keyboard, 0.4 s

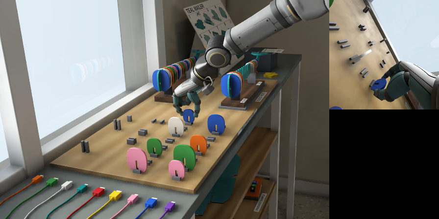R 41 411 1110, 12 97 23, -90 0 44, 16, tips 12 19 104, 13 59 105, 5 37 55. Base. Camera 457, -2 34 94, 100 6 0

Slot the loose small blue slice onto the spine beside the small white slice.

> d37 r56 w45 x15 middle 0 1 -2
